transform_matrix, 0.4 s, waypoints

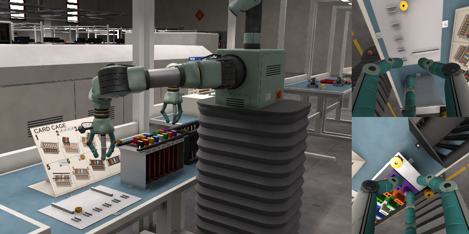R 483 -138 238, 1 0 -100, -96 -29 0, 29, tips 0 -23 146, 19 11 146, -20 12 147. L 459 369 189, 0 0 -100, 94 35 0, 34, tips 0 25 147, 21 -12 147, -22 -13 147. Base. Camera -562 1376 627, 55 -81 -20, -83 -56 2
right matrix: 0.288 -0.958 0.005 0.483 -0.958 -0.288 -0.001 -0.138 0.003 -0.005 -1.000 0.238; gripper: 0.029; thumb: 0.000 -0.023 0.146; index: 0.019 0.011 0.146; middle: -0.020 0.012 0.147
left matrix: -0.350 0.937 0.000 0.459 0.937 0.350 -0.003 0.369 -0.003 -0.001 -1.000 0.189; gripper: 0.034; thumb: 0.000 0.025 0.147; index: 0.021 -0.012 0.147; middle: -0.022 -0.013 0.147
base: 0.000 0.000 0.000

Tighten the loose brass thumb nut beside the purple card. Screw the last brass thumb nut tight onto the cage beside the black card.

right matrix: 0.929 -0.370 0.003 0.465 -0.370 -0.929 0.000 -0.138 0.003 -0.001 -1.000 0.239; index: 0.020 0.011 0.146
left matrix: -0.945 0.328 0.003 0.457 0.328 0.945 0.004 0.427 -0.002 0.005 -1.000 0.134; gripper: 0.033
base: 0.000 0.000 0.001
